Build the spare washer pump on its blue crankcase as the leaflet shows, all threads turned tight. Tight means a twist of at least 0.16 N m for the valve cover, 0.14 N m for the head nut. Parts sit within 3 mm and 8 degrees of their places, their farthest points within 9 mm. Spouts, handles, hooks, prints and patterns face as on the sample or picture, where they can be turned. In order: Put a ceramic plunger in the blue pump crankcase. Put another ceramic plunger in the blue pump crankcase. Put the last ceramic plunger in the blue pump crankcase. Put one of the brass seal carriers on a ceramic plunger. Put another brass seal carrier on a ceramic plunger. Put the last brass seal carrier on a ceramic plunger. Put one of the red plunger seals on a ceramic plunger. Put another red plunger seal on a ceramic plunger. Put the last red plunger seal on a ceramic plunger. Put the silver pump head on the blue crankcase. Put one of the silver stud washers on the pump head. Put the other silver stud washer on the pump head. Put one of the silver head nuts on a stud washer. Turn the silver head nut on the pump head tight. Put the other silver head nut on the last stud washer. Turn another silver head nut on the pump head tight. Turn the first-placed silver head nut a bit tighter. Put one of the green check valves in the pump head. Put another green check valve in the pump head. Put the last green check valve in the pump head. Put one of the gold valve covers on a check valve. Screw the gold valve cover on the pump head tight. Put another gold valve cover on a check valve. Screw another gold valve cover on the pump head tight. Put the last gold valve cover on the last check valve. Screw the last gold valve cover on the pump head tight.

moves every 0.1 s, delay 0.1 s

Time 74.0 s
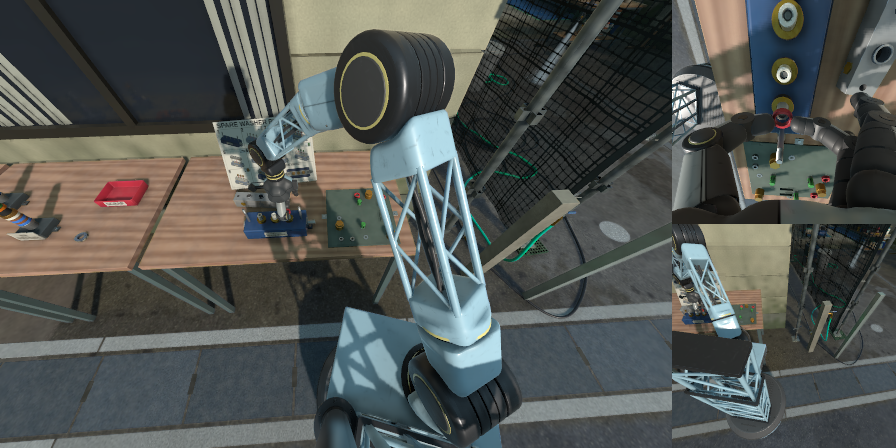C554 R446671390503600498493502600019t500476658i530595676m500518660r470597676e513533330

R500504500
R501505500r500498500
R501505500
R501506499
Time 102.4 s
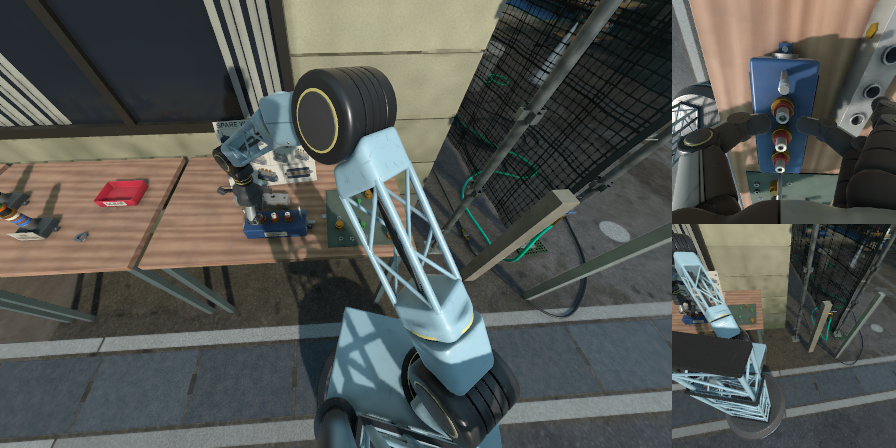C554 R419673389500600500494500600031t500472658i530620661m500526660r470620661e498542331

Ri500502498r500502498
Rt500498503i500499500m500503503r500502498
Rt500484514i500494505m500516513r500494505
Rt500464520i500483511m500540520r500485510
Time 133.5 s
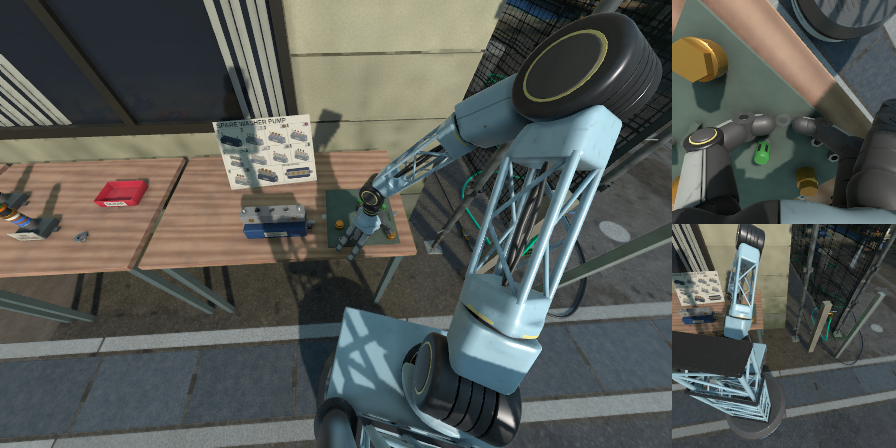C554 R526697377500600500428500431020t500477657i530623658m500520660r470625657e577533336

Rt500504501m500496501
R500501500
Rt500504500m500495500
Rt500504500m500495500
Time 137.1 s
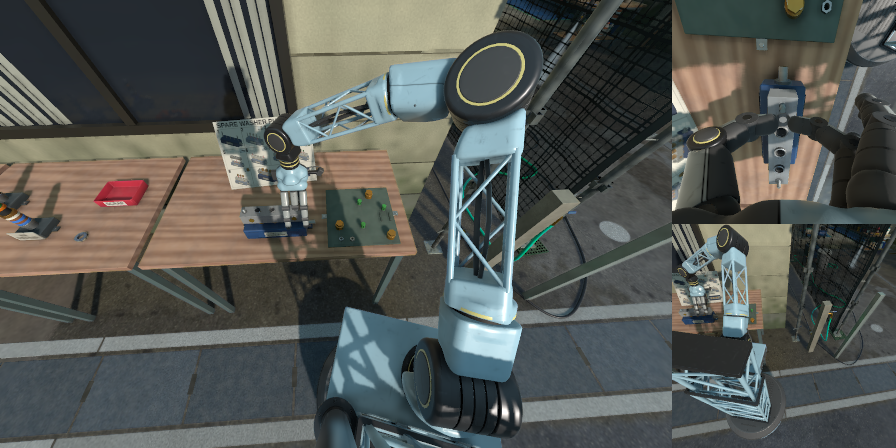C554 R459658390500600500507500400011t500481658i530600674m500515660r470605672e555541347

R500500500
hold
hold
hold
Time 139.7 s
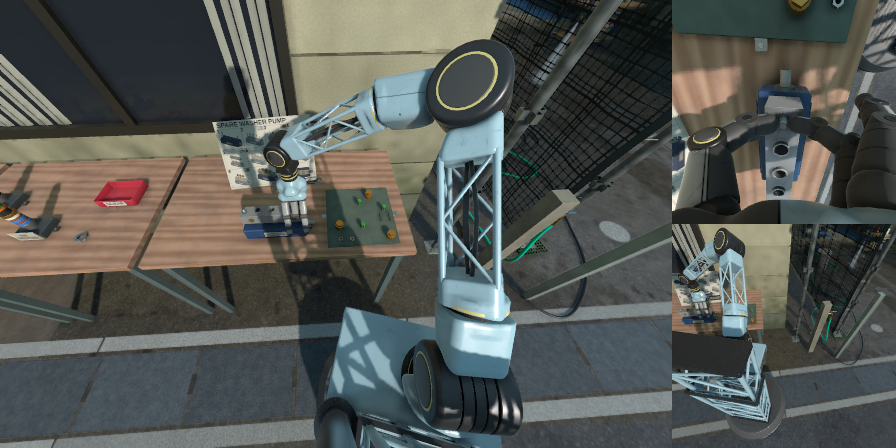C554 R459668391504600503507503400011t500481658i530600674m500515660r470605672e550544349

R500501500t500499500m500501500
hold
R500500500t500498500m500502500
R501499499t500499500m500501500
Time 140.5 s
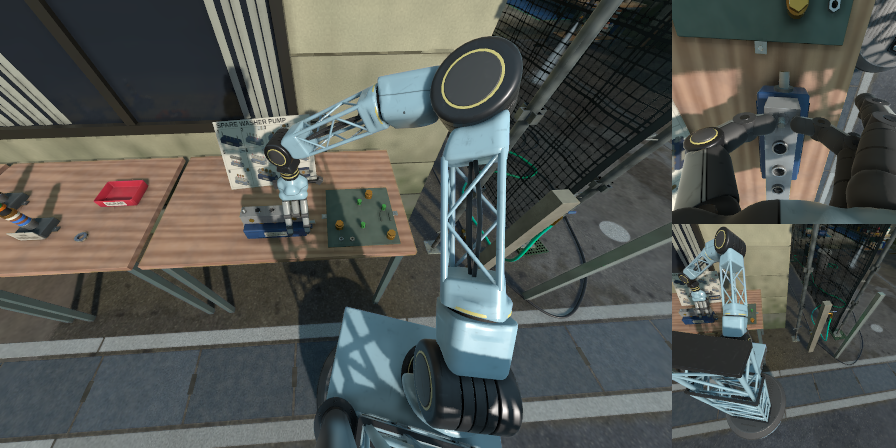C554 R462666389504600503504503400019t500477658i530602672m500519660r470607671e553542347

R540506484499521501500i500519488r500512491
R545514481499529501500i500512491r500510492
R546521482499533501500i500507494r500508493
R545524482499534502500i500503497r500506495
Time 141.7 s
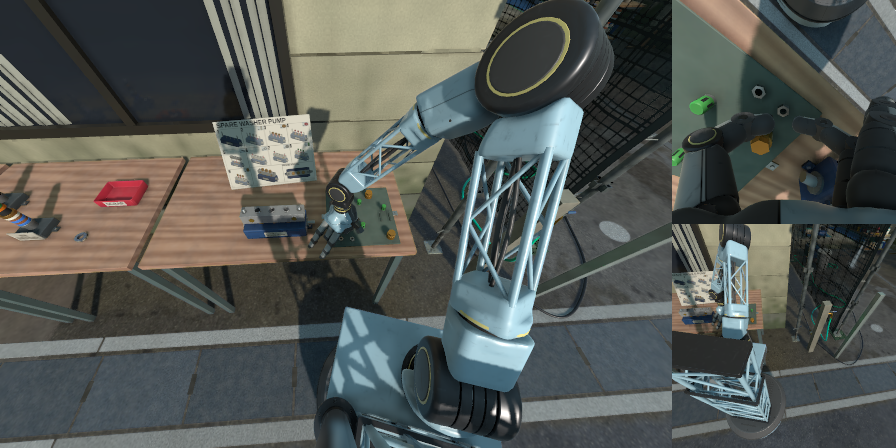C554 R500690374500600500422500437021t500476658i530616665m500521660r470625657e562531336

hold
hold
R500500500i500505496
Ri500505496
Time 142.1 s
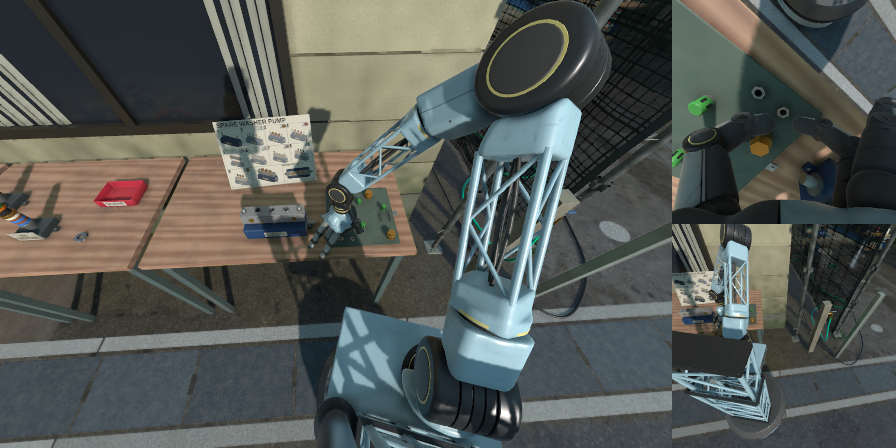C554 R500690374500600500423500437021t500476658i530619662m500521660r470625657e562531336

Ri500505496
Ri500504496
hold
Ri500503497
Ri500505496
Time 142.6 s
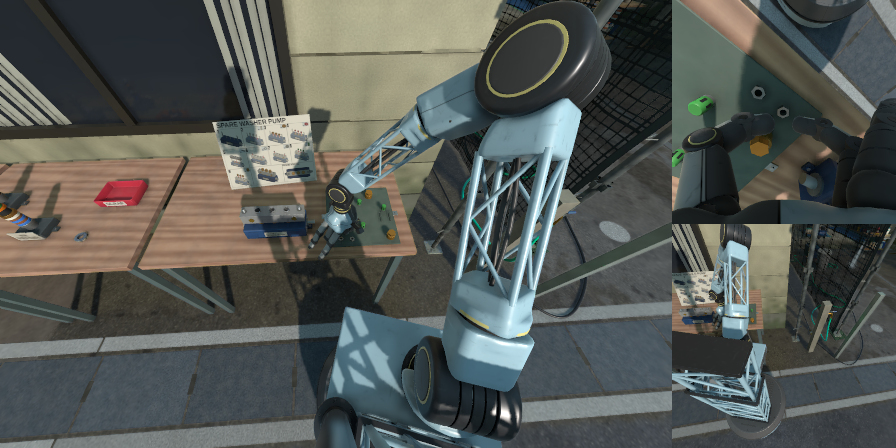C554 R500690374500600500423500437021t500476658i530621660m500521660r470625657e562531336

R500503500
R500508499i500502498
R500512499500499500500
R500511499
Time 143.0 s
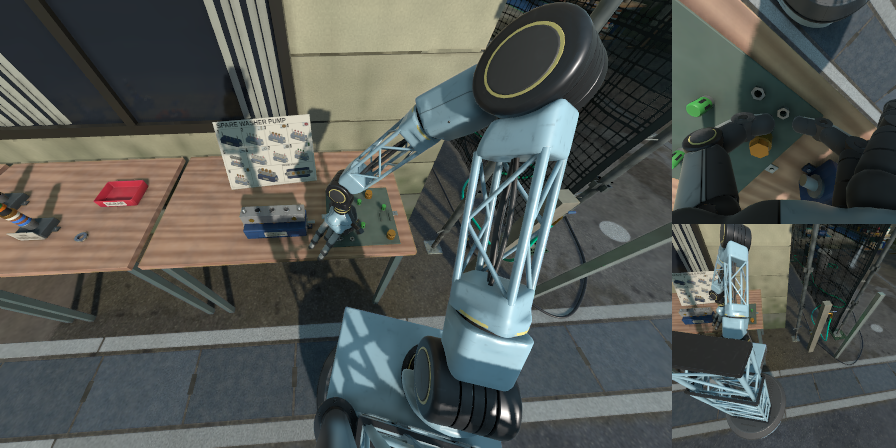C554 R500693374500600500423500436021t500476658i530625657m500521660r470625657e561532338

R501508500t500504500m500497500
R501505500t500505500m500496500
R500503500t500505500m500496500
Rt500504500m500496500
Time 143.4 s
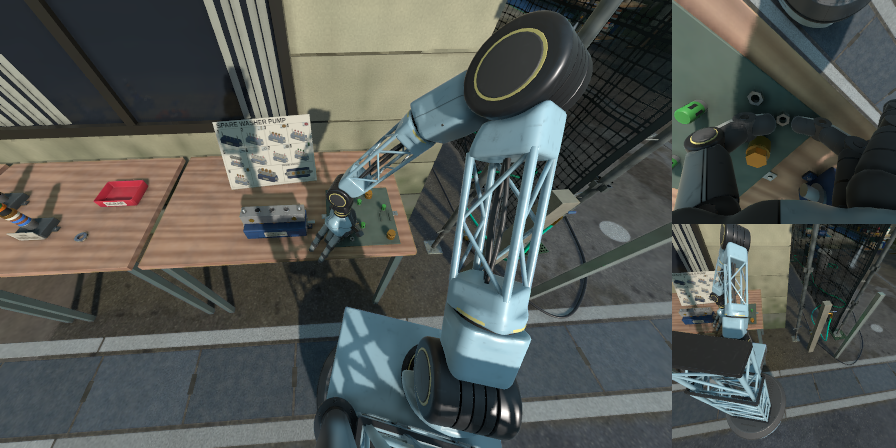C554 R500695374500600500423500436015t500480658i530625657m500518660r470625657e560534340

Rt500503500m500496500
Rt500503500m500496500
Rt500499500m500500501
Rt500501499i500498501m500497499r500499502
Rt500502498i500494505m500495497r500494505
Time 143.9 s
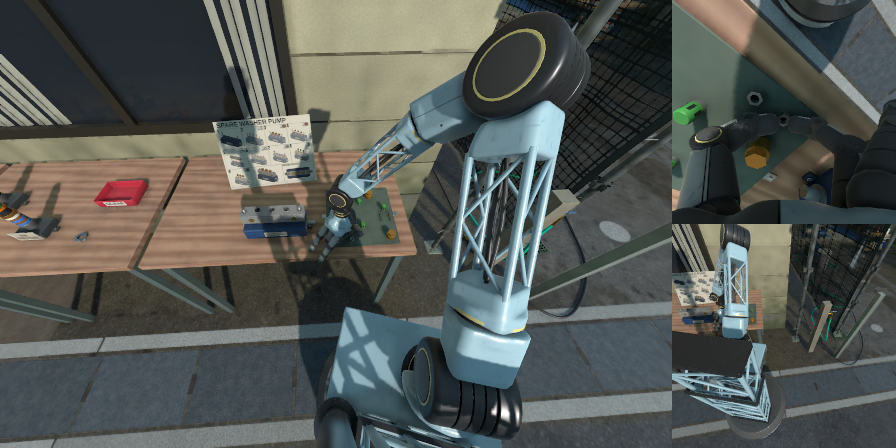C554 R500695374500600500423500436010t500482658i530625657m500515660r470625657e560534340

Rt500505497i500493506m500492495r500493506
Ri500492506m500492496r500489509
R500499500i500492506r500493505
R500494500i500492506r500495503
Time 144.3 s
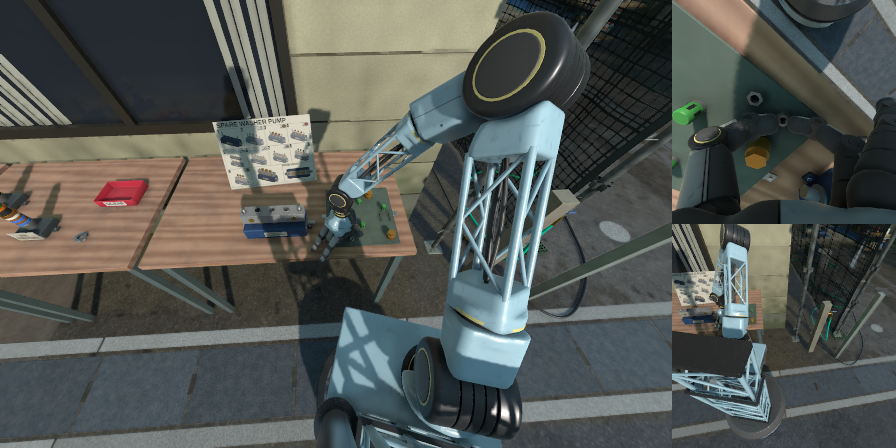C554 R500695374500600500423500436009t500482658i530616664m500514660r470613667e560534340

R500486500i500492505r500498501
R499471500i500492505r500501499
R498459501500501500500i500492505
R494450503500505500500i500492505r500504497
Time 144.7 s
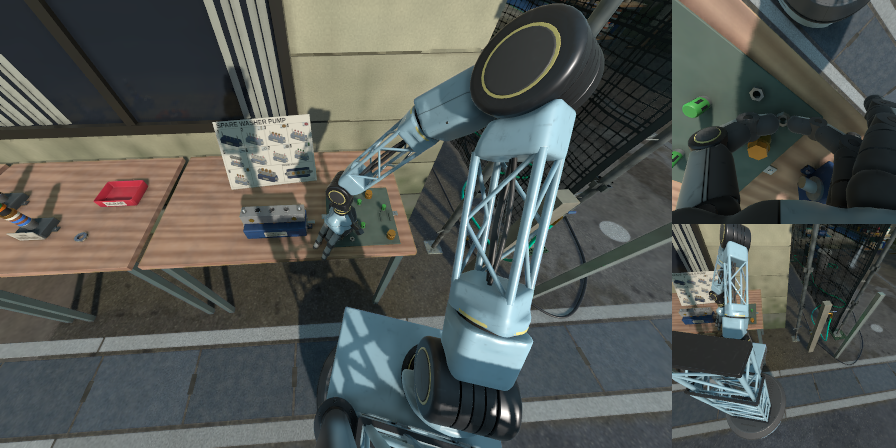C554 R500688374500600500423500436009t500482658i530607670m500514660r470604673e563528333

R489448505500512500500i500492504
R483450508499523500500
R478455510499533500500i500495502
R472461513499538500500
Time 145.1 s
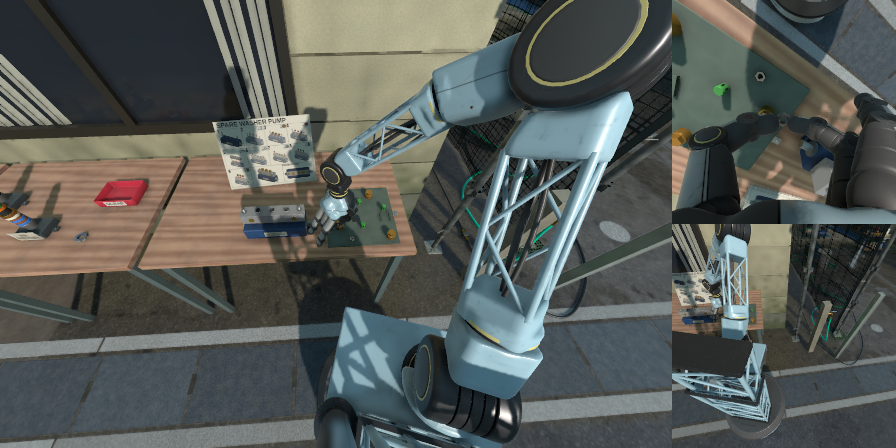C554 R494665377500600500408500461009t500482658i530597675m500514660r470602674e561520322

R467466514500539500500
R463472515500539500500
R460478517500539500500e472502504
R458485519500539500500
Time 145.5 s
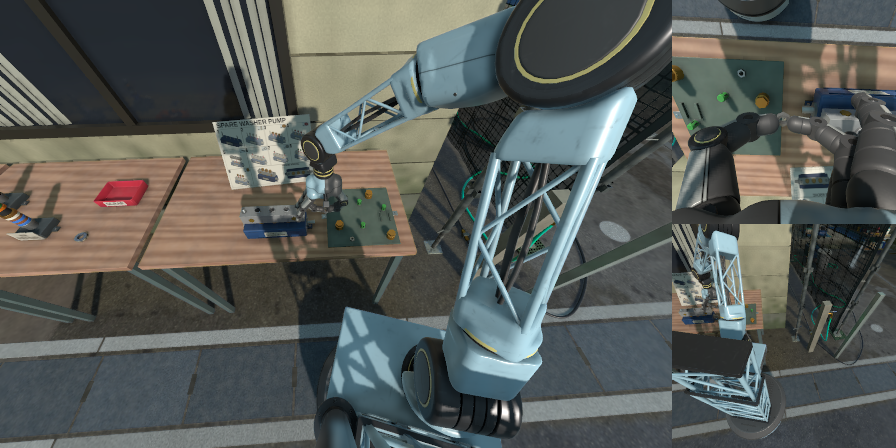C554 R481654382500600500400500508009t500482658i530596676m500514660r470602674e550518319

R457493519500537499500
R457502518500533500500
R461510516500526500500
R475515512500515500500
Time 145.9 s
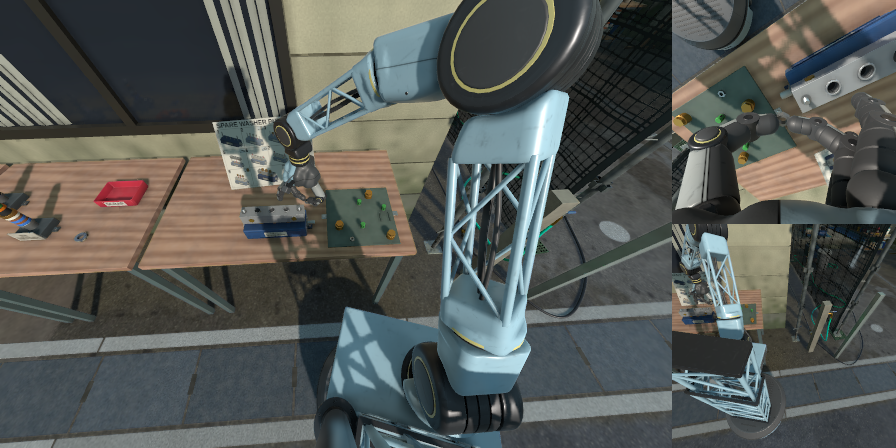C554 R464652389500600500416500555009t500482658i530596676m500514660r470602674e537523326

R488514505501506500500
R497509501
hold
hold
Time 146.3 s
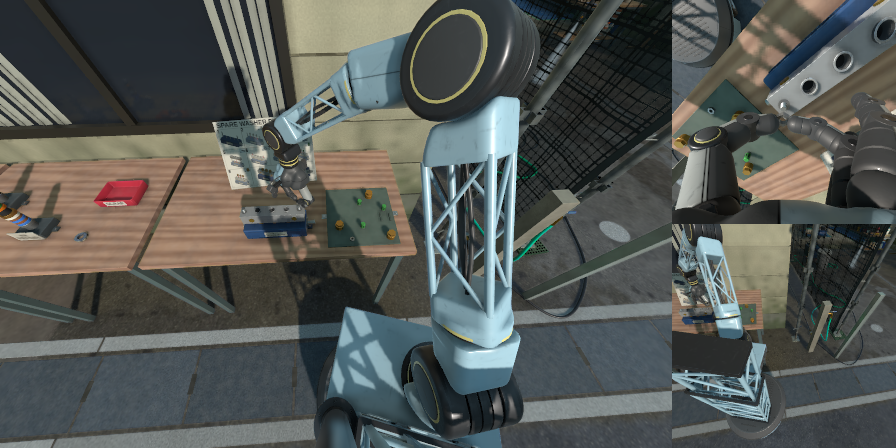C554 R459657391500600500422500562009t500482658i530596676m500514660r470602674e533526329

hold
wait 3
R500501499
R500502498
R500505498
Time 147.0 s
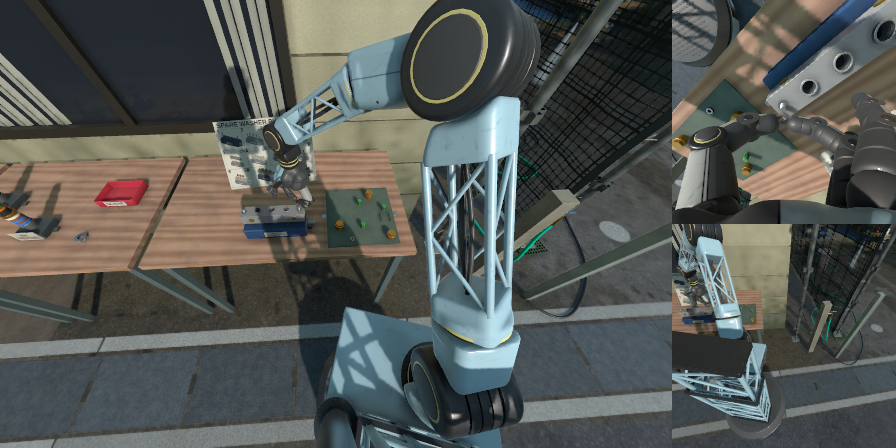C554 R459657391500600500422500562009t500482658i530596676m500514660r470602674e533526328

R500508499
R500509500
R500508500
R500506500
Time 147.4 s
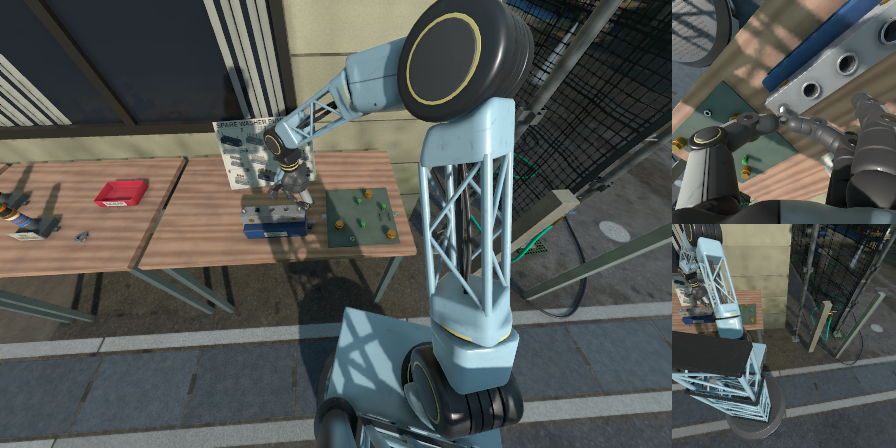C554 R459660391500600500422500562009t500482658i530596676m500514660r470602674e533527330

R500505499
R500504500
R501504500
R501505500
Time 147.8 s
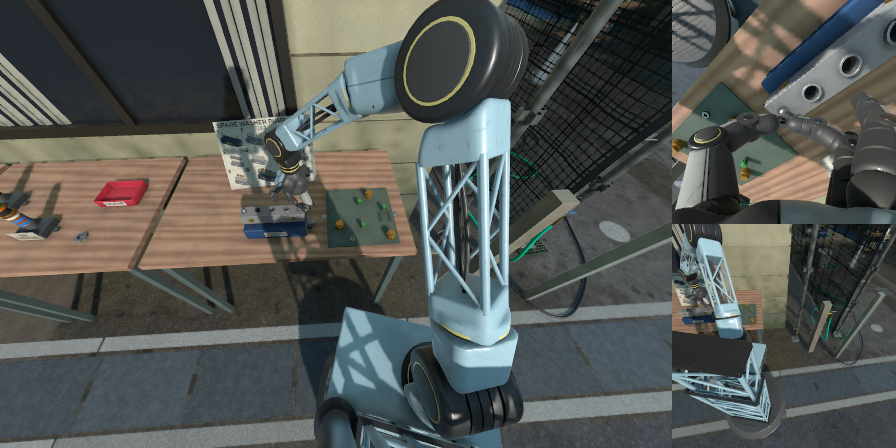C554 R459663391500600500422500562009t500482658i530596676m500514660r470602674e532528330

R500505499
R500505500
R500503500
R501502500
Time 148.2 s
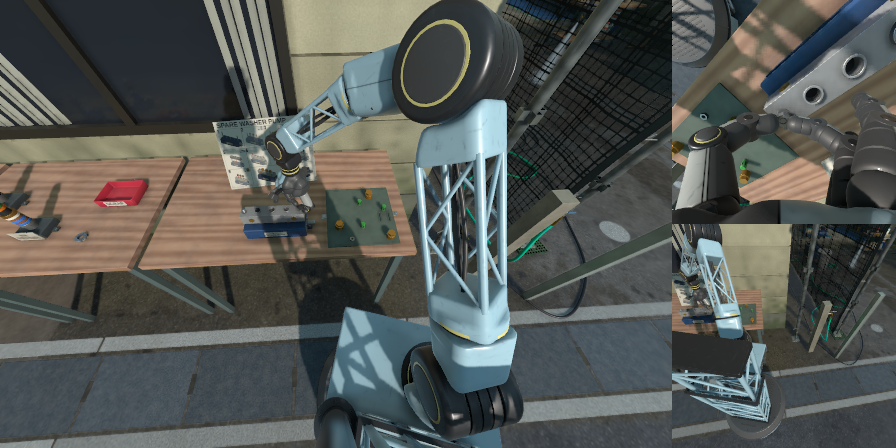C554 R459664391500600500422500562009t500482658i530596676m500515660r470602674e532528331

hold
hold
R500501500500520500500
R501501500500541500500
R501501500500552500500
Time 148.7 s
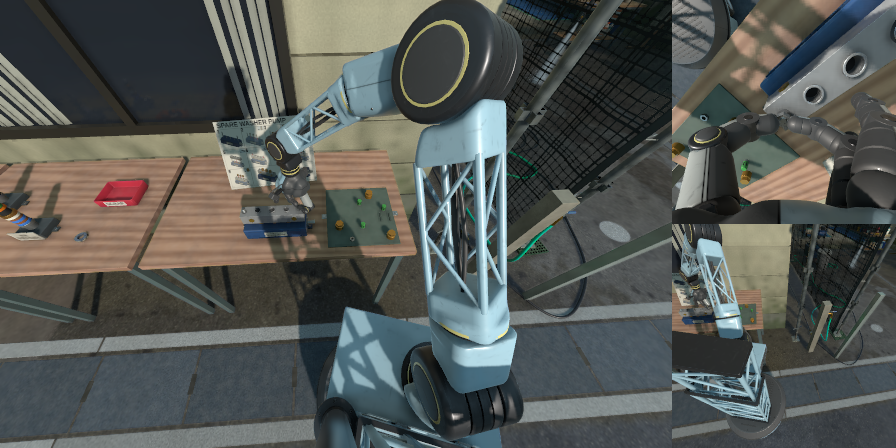C554 R459665391500600500433500575009t500482658i530596676m500515660r470602674e529527329

R501501500500552500500e485496490
R501501500500552499500
R501501500500552499500
R501500500500552499500
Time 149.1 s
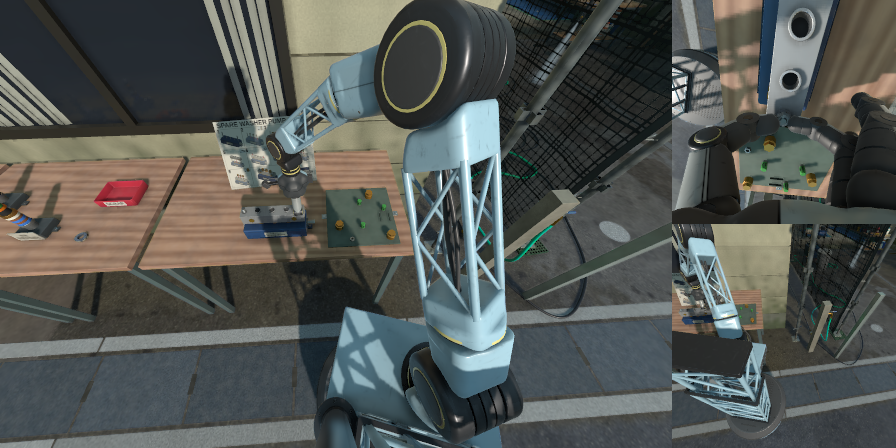C554 R459665391500600500500500600009t500482658i530596676m500515660r470602674e522526325

R501500500500552500500
R501500500500552500500
R501500500500552499500
R501500500500552499500
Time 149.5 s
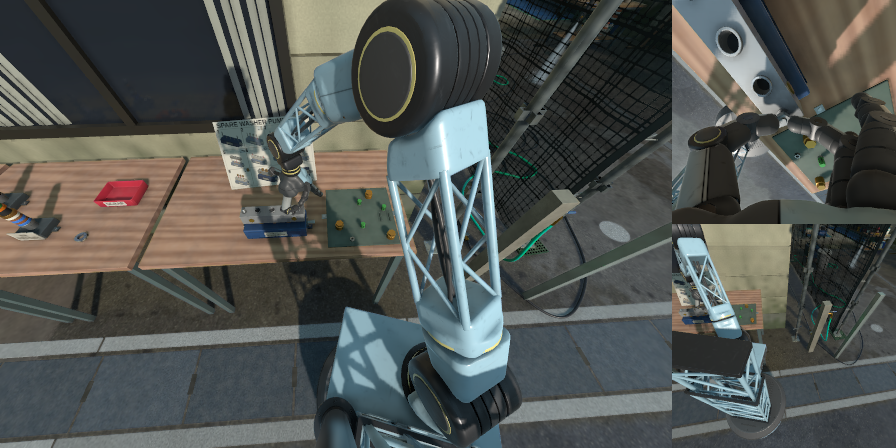C554 R459665391499600500567501574009t500482658i530596676m500515660r470602674e515525320

R501500500500552499500
R501500500501552499500
R501500500500552499500
R500500500500551499500i500499501r500506497e486500490
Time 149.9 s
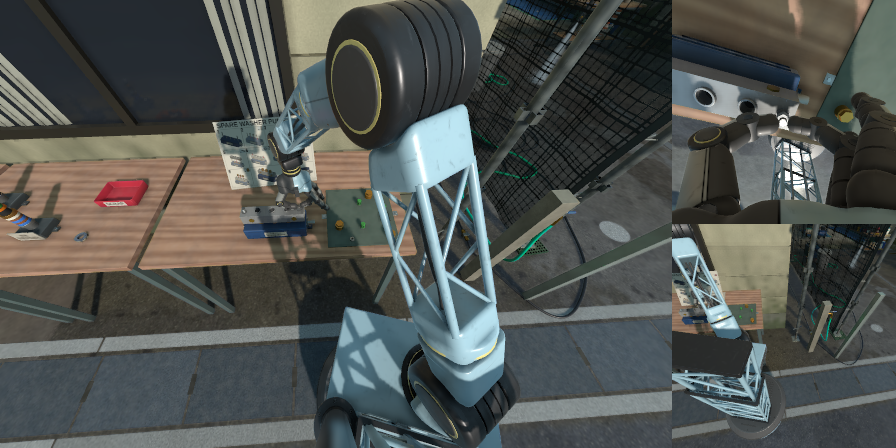C554 R459665391500600500600500501009t500482658i530596676m500514660r470602674e508524315

R500500500500542500500t500502499i500499500m500496498r500503498
R500500500501527500500t500499500i500500499m500499500r500499500
R501500500500501500500i500501500m500501500r500496503
R501499500500473500500t500499500i500501500r500499501
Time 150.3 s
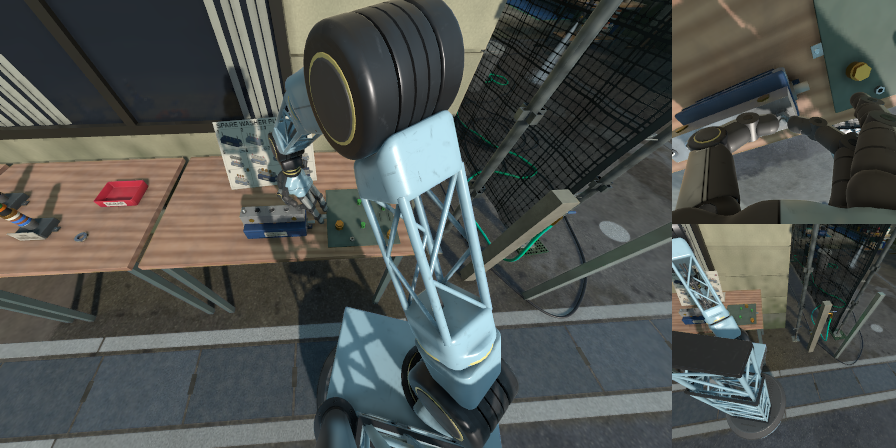C554 R459665391500600500592500461010t500481658i530595676m500515660r470603673e505524313

R501499501500455500500t500498500m500502500
R501499500500449500500t500498500i500505498m500503500r500503498
R500499500500448500500t500496500m500505500r500503498
R500500500500449501500i500504498
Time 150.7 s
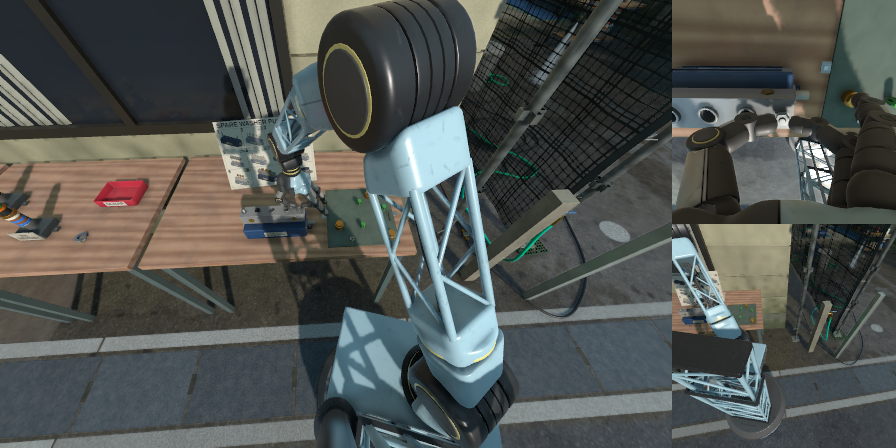C554 R460664391500600500598500520014t500479658i530599675m500517660r470603673e511524317

R500500500500449501500t500499500i500513492r500508495
R500500500500449501500i500515490r500514490
R499499501500449500500i500516489r500511492
R499499501500449500500i500513490r500514489
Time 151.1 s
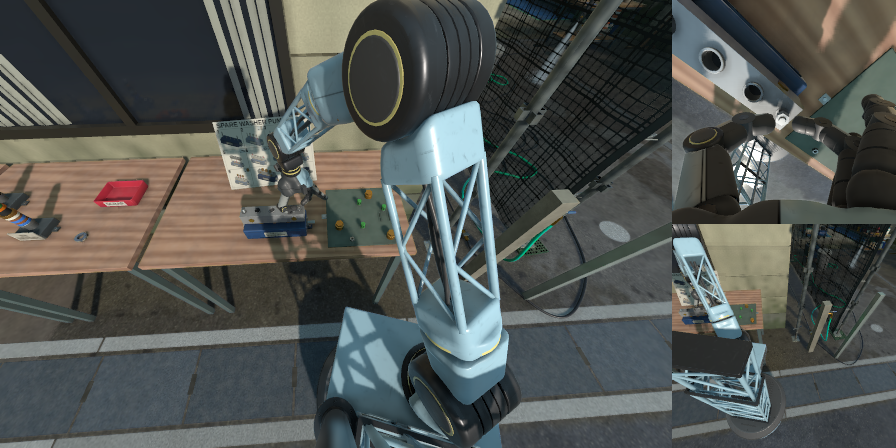C554 R459664391500600500560500580020t500477658i530612667m500520660r470610669e518524321

R499500500500449501500i500510493r500512490
R500500500499449501500i500506495r500511491
R500500500499450500500r500509492e520505515
R499500500500450500500r500508493
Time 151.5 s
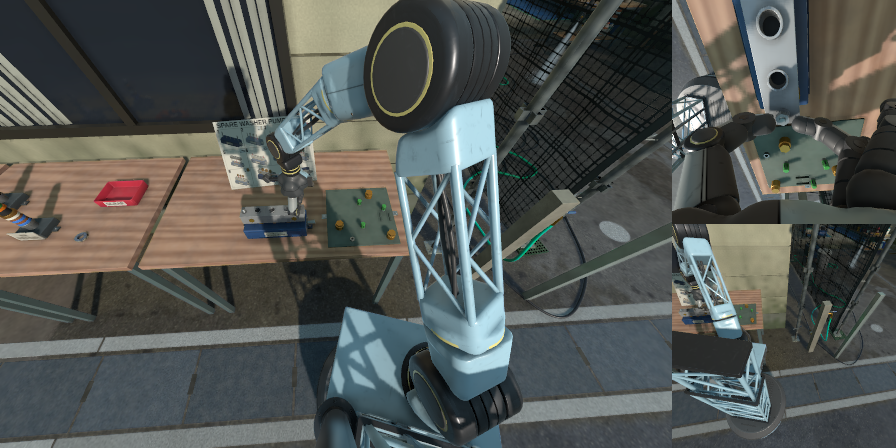C554 R459664391500600500484500599020t500478658i530624658m500520660r470620661e525526326

R499500499500449501500i500501499r500505496
R500500498500449501500r500504497
R500500499500450501500t500504500m500496500r500501499
R500500500500450500500t500505500m500494500
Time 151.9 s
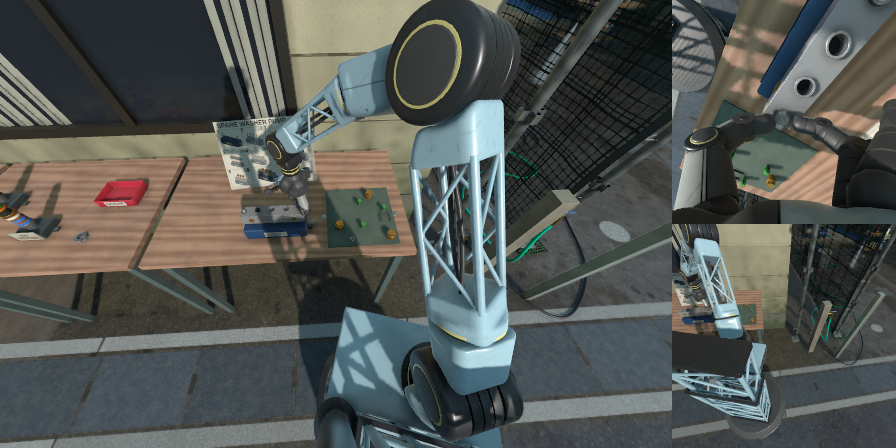C554 R459664391500600500429500570019t500478658i530624657m500520660r470625657e532528331

R500499500500455500500t500505500
R500500499499470500500t500504500m500494500
R500500499499491500500t500503500m500494500
R500500500500518500500t500503500m500494500
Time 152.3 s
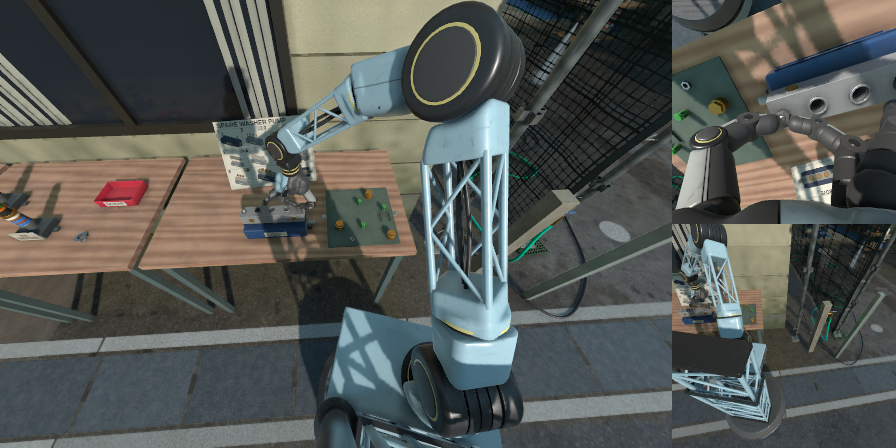C554 R458664391500600500403500525007t500483658i530625657m500514661r470623658e536531335

R501500500500540500500t500504500m500500499
R501500500500550500500t500500499m500497497
R501501501500551499500t500501498i500497503m500493495r500499500e484494489
R501501501500550499500t500502498i500493506m500489495r500495504
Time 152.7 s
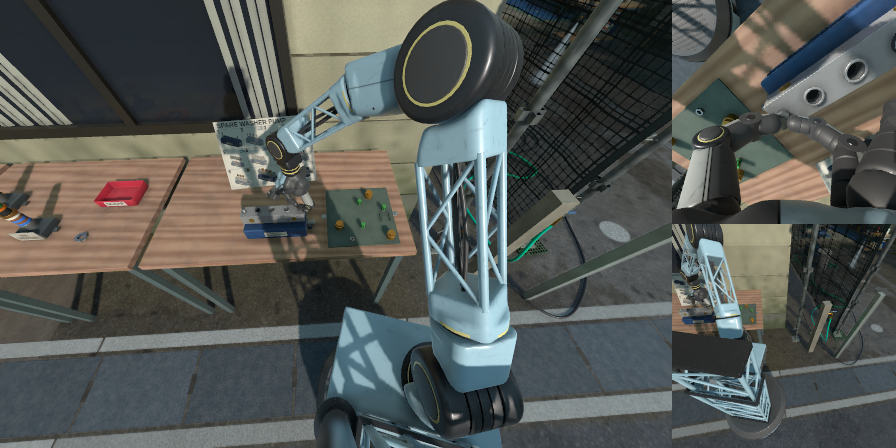C554 R459664391500600500429500571006t500485658i530624657m500514661r470623658e530528330

R501500500500550500500t500503498i500493506m500489495r500492506
R501500499500550500500t500504498i500492506m500490495r500493505
R501500499500551499500i500492506r500495503
R500500499500551499500i500492506r500499501
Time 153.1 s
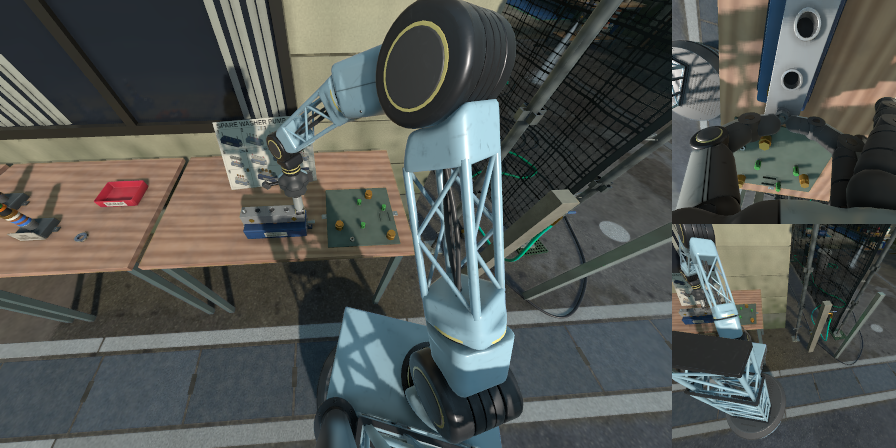C554 R459665391500600499501501600006t500484658i530615665m500513661r470607671e523526325

R500500499500550499500i500492505r500501499
R500500499500550500500i500492505
R500500499501550500500i500492505
R500500499501550499500i500492505
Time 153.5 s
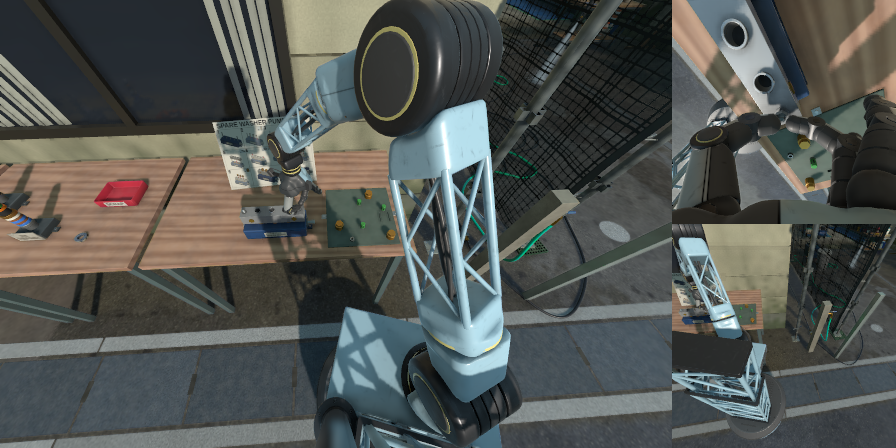C554 R459665391499600499559501581006t500484658i530606670m500512661r470604673e517524320

R499500499500550499500i500492504
R499500499500550499500e485500490
R499500499500550499500
R499500499500550499500i500497501r500505497
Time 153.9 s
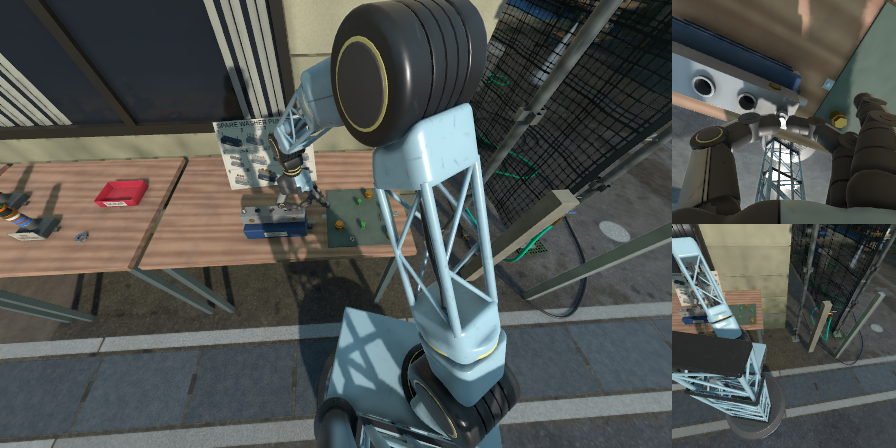C554 R460664391500600500599500514006t500484658i530597675m500512661r470603674e510524316

R499500500500549500500m500492496
R499500500501538500500t500501499i500499500m500497498r500502499
R499500500500524499500t500499500i500502499m500501500r500498501
R499500501500511499500
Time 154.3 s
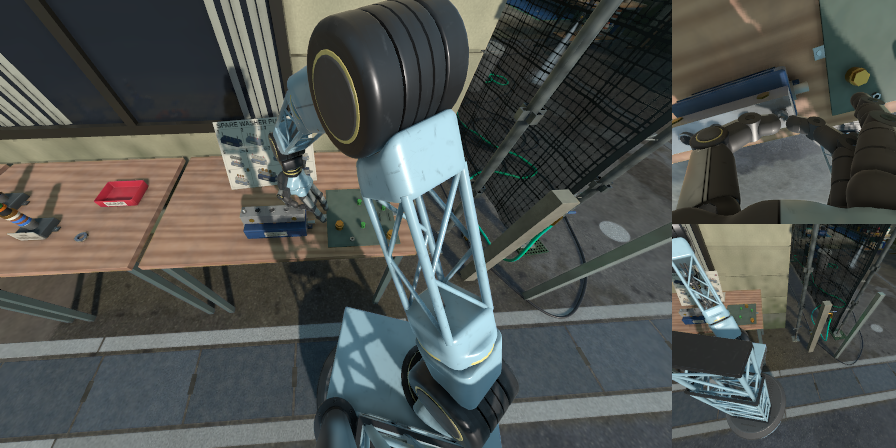C554 R460664390500600500593501464006t500484658i530595676m500513661r470606672e505524312

Rt500498500m500501500r500498501
Rt500498500r500498501
Rt500497500i500505498m500503499r500502499
Rt500494500i500510495m500507499r500508495
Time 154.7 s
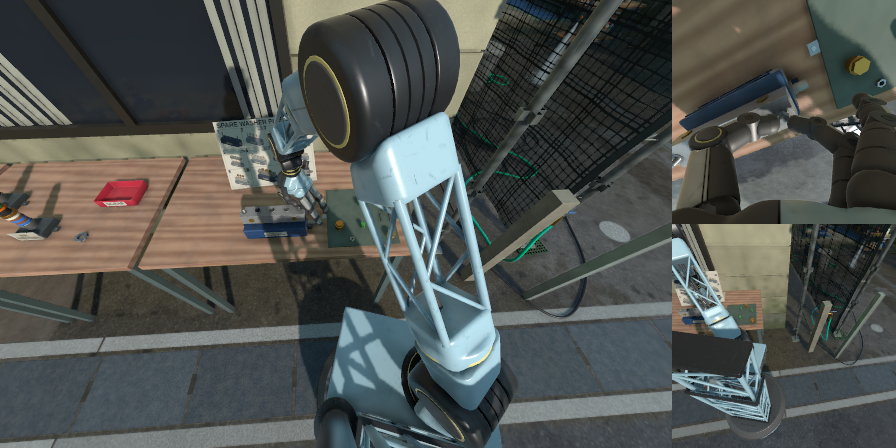C554 R459664390500600500591500458009t500482658i530597675m500514661r470602674e504524312

Ri500518490m500506499r500513491
Rt500497500i500516490r500508494
R501500500500499500500i500513490m500501500r500513490
R501500500500484500500i500506495
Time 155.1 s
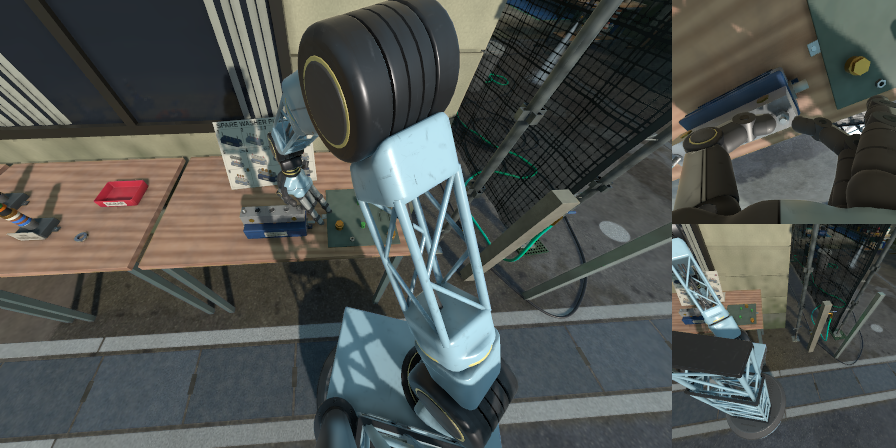C554 R459665390500600500591500459020t500477657i530616665m500520660r470612668e504524312

R501500500500465501500i500506495r500509493
R501500500500453501500i500504496r500505495
R500500500500450501500i500505496r500504496
R499500500500449500500i500505496r500505496
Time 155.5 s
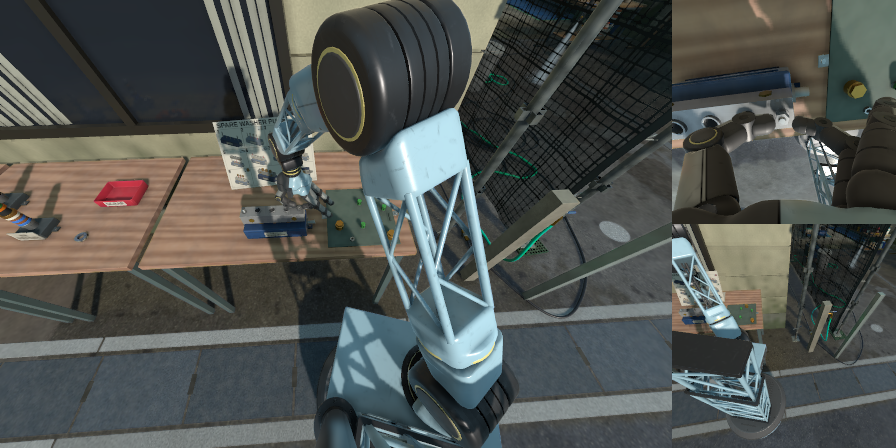C554 R459665391500600500599500515020t500477658i530617663m500520660r470619662e510524316

R500500501500449500500i500508493r500503497
R500499501500450501500i500505495r500505496
R500499501500450501500
R500500500500450501500i500501499e520503514
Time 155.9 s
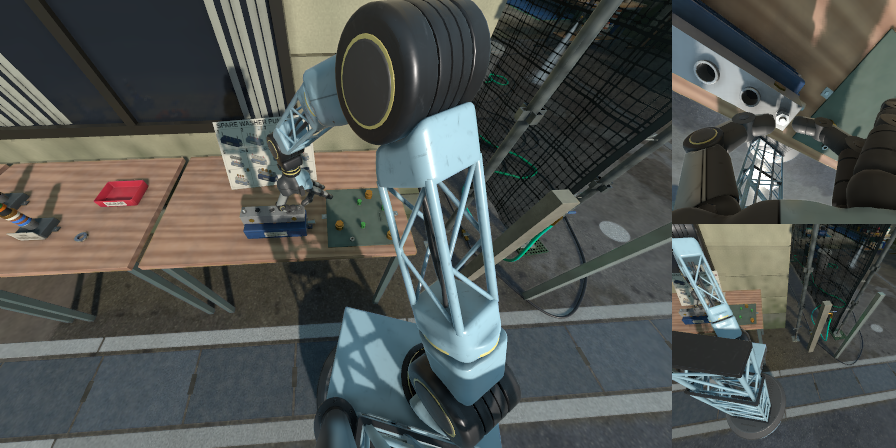C554 R459665391500600500572500570020t500477658i530624658m500520660r470623658e516524320

R500500500500449500500
R500500500499449500500
R499499500499450501500
R499500500500450501500
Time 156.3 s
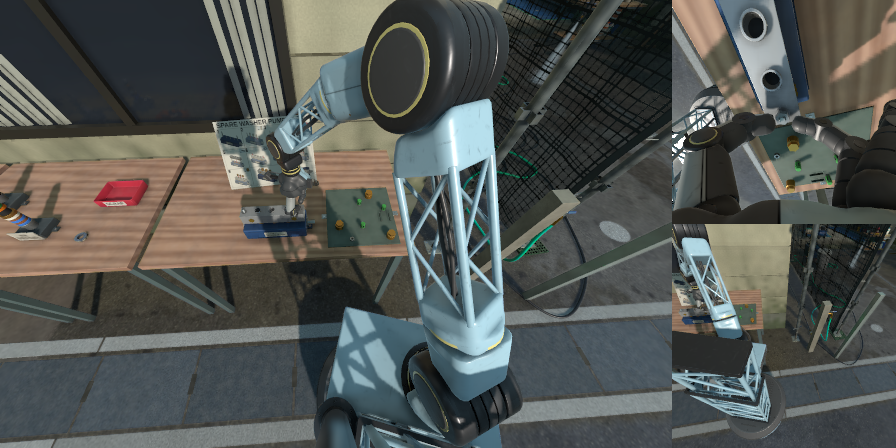C554 R459664391500600500499500600020t500477658i530625657m500520660r470625657e523526325

R500500500500450501500
R500500499500450500500
R500500499500450500500
R500500499500450501500t500502500m500498500
